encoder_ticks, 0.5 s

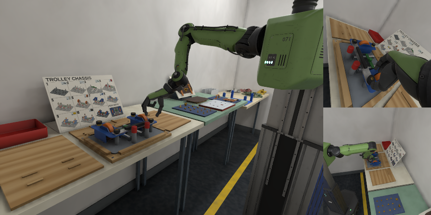R joints -53 112 126 -52 128, 419 -385 120, 13 -4 -99, 92 -36 13, 38, tips 14 20 124, 24 73 125, 6 73 125, -10 40 66. Torso joints 784. Base. Camera 724 412 383, -40 -88 -26, -92 39 6
1440,3322,3483,1457,3510,38,14,20,124,24,73,125,6,73,125,-10,40,66,784,0,0,2048

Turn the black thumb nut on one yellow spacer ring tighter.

1437,3323,3481,1458,3512,39,14,20,124,24,73,125,6,73,125,-10,40,65,788,0,0,2048
